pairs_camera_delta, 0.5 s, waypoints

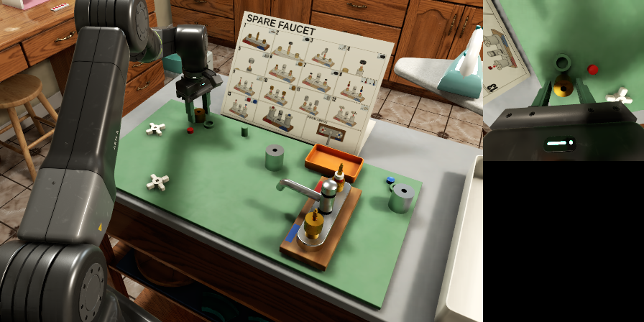R -123 -136 1187, 0 75 66, -66 49 -56, 48. Base. Camera 715, 0 -75 -66

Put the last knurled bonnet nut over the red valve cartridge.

position x=+0 y=+2 z=+2 grip=-40 | base forward=+0 left=+0 turn_left=+0.0
